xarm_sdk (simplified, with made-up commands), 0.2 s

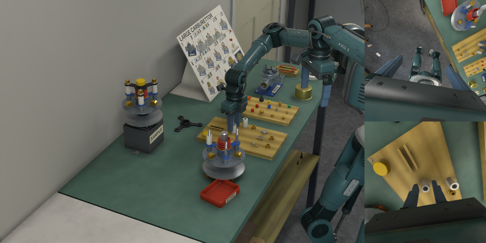R 418 -333 46, 0 0 -100, -85 -53 0, 34. L 340 93 393, 0 0 -100, 0 -100 0, 110. Base. Camera 1136 1393 1198, -24 -82 -52, -96 29 -2
right.set_servo_cartesian([418.2, -333.1, 46.2, 180.0, 0.1, -57.7])
right.set_gripper_position(262)
left.set_servo_cartesian([339.9, 93.1, 392.6, 179.9, 0.0, 0.0])
left.set_gripper_position(850)
base.move(0.0, 0.0, 0.0)

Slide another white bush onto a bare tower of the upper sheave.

right.set_servo_cartesian([418.2, -333.2, 46.3, 180.0, 0.1, -57.7])
right.set_gripper_position(105)
base.move(0.2, 0.1, 0.0)
